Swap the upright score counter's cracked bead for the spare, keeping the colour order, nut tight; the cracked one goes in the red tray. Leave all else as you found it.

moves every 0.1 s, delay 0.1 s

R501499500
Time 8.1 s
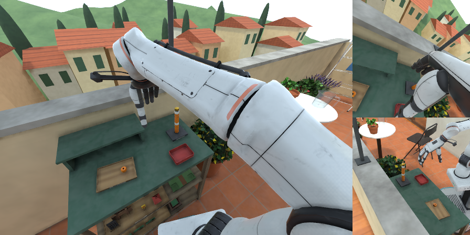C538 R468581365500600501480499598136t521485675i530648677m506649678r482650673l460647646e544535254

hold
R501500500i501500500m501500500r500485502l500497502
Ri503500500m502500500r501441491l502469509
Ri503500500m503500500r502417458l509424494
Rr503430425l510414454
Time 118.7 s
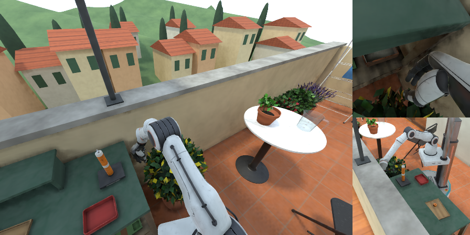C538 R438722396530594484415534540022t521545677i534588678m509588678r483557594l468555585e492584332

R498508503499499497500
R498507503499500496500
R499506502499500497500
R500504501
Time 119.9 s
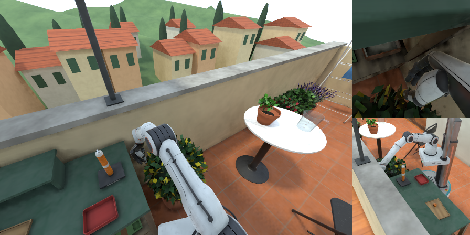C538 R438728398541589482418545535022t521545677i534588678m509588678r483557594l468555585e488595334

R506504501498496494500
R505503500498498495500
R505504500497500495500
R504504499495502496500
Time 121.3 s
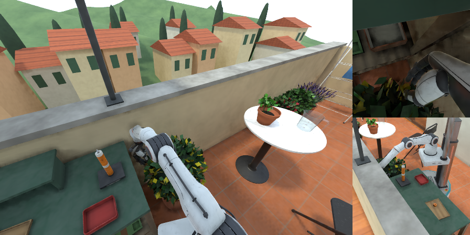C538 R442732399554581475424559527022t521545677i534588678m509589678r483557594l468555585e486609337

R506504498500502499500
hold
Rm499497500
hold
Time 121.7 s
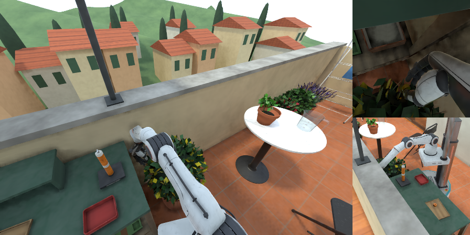C538 R442732399553581476424558529021t521545677i534588678m510588677r483557594l469555585e486608337

Rl501500500
Rt500497500i500503500m499500501
R505502498500501500500t500494500i500506500m499504501r501500500
R503501499501502500500m500505501
R502500500502503501500t500495500m500506501
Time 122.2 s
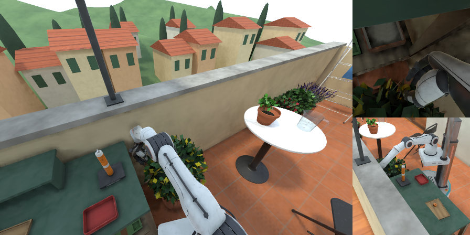C538 R442732399552582476424557530025t522544676i534592678m508589677r484557594l469555585e486608337

R500499500502503501500t499494500m500505500
Rm500502500r499500500
Rt499494501
R502500499
R503501500499501500500t499494501
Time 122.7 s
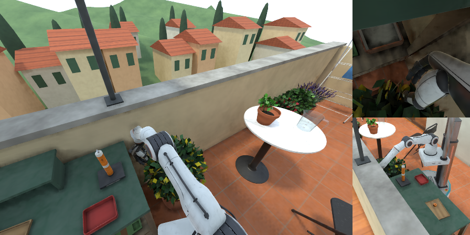C538 R442732399551583476424556534032t522541676i534594678m509594678r483557594l469555585e486606336

R504501500499502500500t499494501
R504502499499502499500
R505502499t499493502
R505503499499501500500
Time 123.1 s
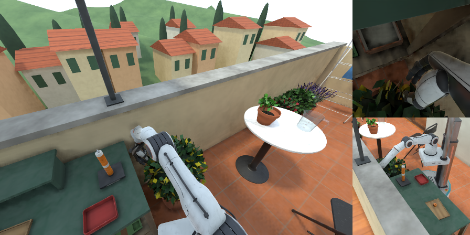C538 R442733400551582474426557535031t522541676i534594678m509594678r483557594l469555585e486608337

Rt499492502
Rt498491502
Rt498490502
Rt498489502
hold
R504501499500503501500t498488502l502500500
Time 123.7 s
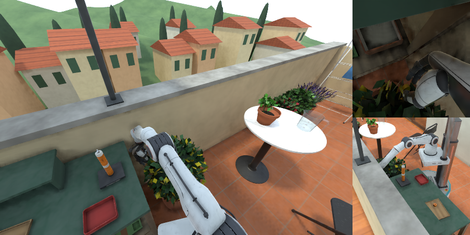C538 R442733400551582472426558535030t522542676i534594678m509594678r483557594l469555585e487608337

R504500499501506502500t497488502
R504500499501507502500t498487502
R503499499501507502500l501500500
R503499499501507502500t499487502
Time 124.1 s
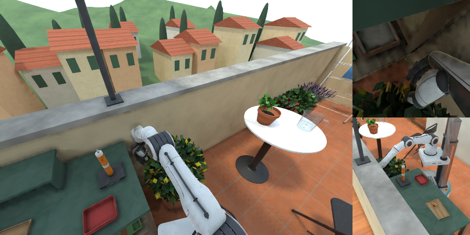C538 R442733400547583470427556540031t521542676i534594678m509594678r483557594l469555585e487607337

R503499499501507502500t499487502
R503500499499506501500
R504501500498504499500
R505502500497503498500
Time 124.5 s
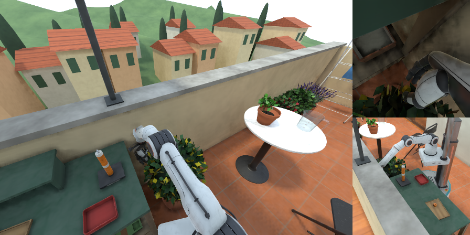C538 R441732400542584466431554547034t521539677i534594678m509594678r483557594l469555585e488605337

R506503499497502498500
R507503498497502498500
R507504498497502498500t497489501
hold
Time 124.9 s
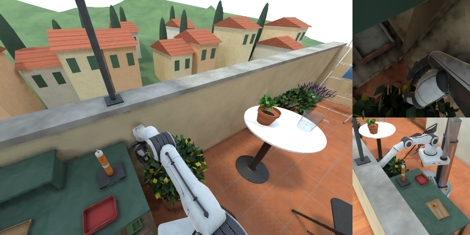C538 R442733400543581461434558548033t523540677i534594678m509594678r483557594l469555585e488609338

hold
Rt496487501
Rt495487501
R504502498501499500500t497494501i500498500m500498500r501500500
R502499497503498503500t498500500m500498499r501501499l501500499
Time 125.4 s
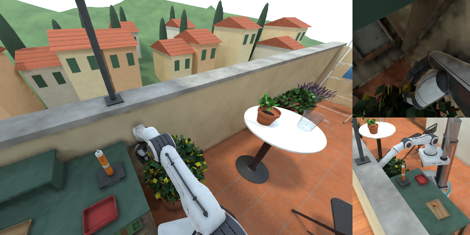C538 R442733400544580459435559548033t523540676i534594678m509594678r483557594l469555585e488611339

R500496496506496505500t499505499i500497499m500497498r501501496l501501497
R497493497507495507500t500510498i499496499m500495498r500500496l502501496
R495491497507494507500t500507499m500496499r500500496l502501496
R496492498506492507500t500505499r500501496l502501496
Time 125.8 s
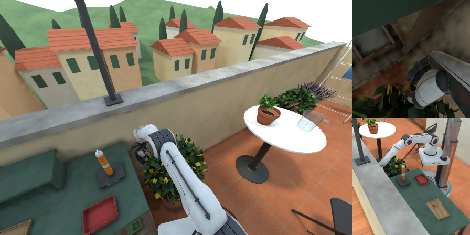C538 R441732399540586468428551548021t522547675i533589677m509590676r485557591l470556581e489602337

R497495497505490506500t499493502i501503501m500503502r500500503l500500502
R498496497505490505500t499492502r500500503l500500502
R498496496505490506500l500500504
R499496496504490506500r501500502l501500502
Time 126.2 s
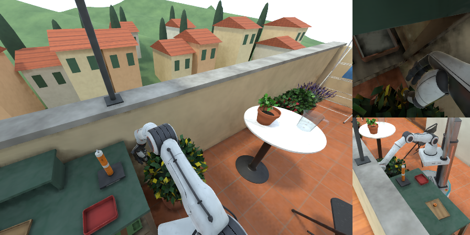C538 R439730399536591481418541540028t521542676i534591678m509591678r485557592l469556582e490594335

R500497497503490505500
R500498497501490503500l501499501
R500499498500489502500
R501500498500488501500l500499501
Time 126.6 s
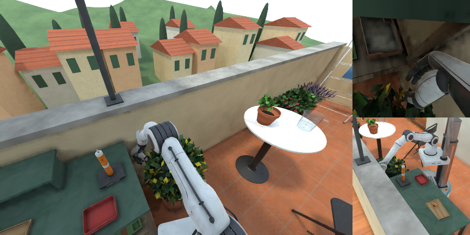C538 R438729398533594491410535528029t521541677i534592678m509592678r486557594l470556584e491590334

R501501497500488500500
R501500497500488500500
R501500497500489500500
R501501499499490497500
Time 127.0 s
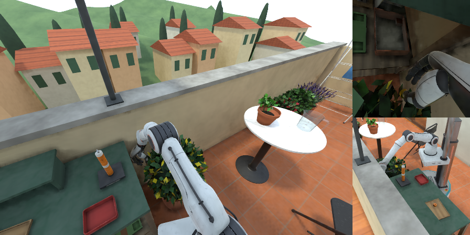C538 R439730397534594497407534511030t521541677i534592678m509592678r486557594l469555585e491591335

R502503499497492493500
R502503499496494492500
R502502500497495492500
R502501500499497494500
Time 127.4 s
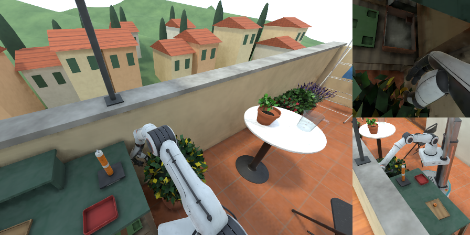C538 R440731397543590498410543498030t521541677i534592678m509592678r486557594l469555585e489597335

hold
R500498500500500500500
hold
R501499499
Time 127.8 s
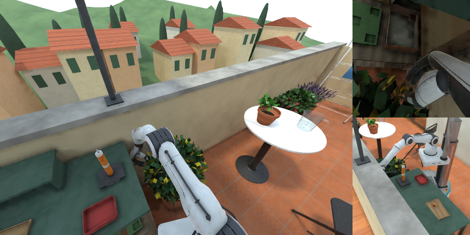C538 R440731398547589498412546496030t521541677i534592678m509592678r486557594l469555585e487600335

hold
hold
R501499500500499498500
R501500500499498496500t500502500i500498500m500498500
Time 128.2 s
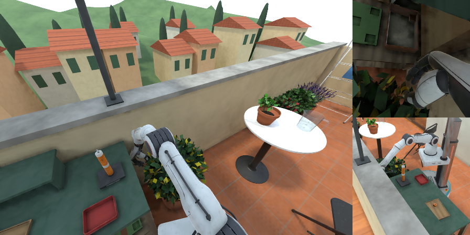C538 R440731397547588498412547496030t521541677i534592678m509592678r486557594l469555585e487600335

R501502499499497495500t500503499m500498499l501500499
R501502499499497495500t500502500m500498500l501500500
R501501499499498495500t500502500m500499500
R502501499500498495500t500506499i499497499m500497499r500501497l500501497
